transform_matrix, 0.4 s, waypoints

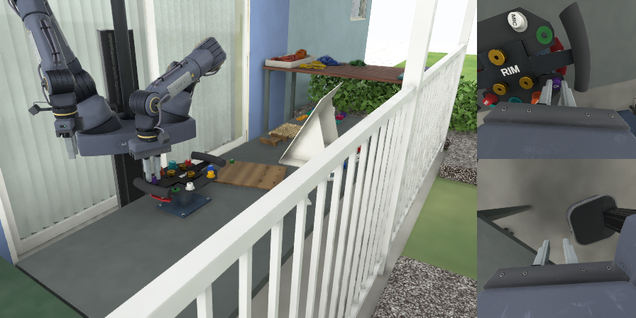R 321 -262 159, 0 0 -100, -96 28 0, 27. L 522 -65 119, 0 0 -100, 14 -99 0, 17. Base. Camera 1523 -305 597, -81 43 -39, 47 88 0
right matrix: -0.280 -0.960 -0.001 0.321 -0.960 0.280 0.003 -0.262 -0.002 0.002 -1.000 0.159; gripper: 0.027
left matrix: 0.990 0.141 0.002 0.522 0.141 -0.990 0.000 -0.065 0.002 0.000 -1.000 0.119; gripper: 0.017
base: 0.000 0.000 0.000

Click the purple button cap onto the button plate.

right matrix: -0.280 -0.960 -0.002 0.321 -0.960 0.280 0.001 -0.262 -0.001 0.002 -1.000 0.158
left matrix: 0.990 0.140 0.001 0.521 0.140 -0.990 0.000 -0.065 0.001 0.000 -1.000 0.102; gripper: 0.000
